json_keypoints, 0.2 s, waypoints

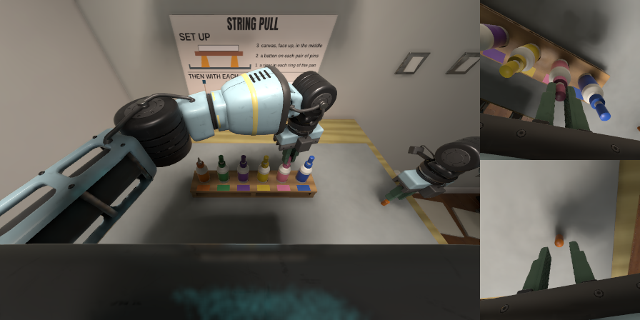R 371 -511 928, 0 1 -100, 10 -100 -1, 28. L 445 -150 1031, 1 -1 -100, 25 -97 1, 14. Base. Head 0 50. Camera 126 1 1408, 64 0 -77, 0 -100 0
{"right": {"points": [370.5, -512.3, 1047.5, 368.5, -487.4, 927.7, 373.2, -535.1, 927.3]}, "left": {"points": [443.8, -148.9, 1150.9, 449.5, -166.2, 1031.1, 440.9, -133.5, 1030.8]}, "base": [0.0, 0.0, 0.000], "head": [0.001, 0.879]}

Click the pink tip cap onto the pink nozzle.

{"right": {"points": [372.3, -506.7, 1032.5, 368.5, -482.4, 912.6, 373.2, -530.1, 912.4]}, "left": {"points": [444.9, -150.2, 1140.3, 448.4, -159.4, 1020.3, 443.3, -140.0, 1020.3]}, "base": [-0.2, 0.2, 0.000]}
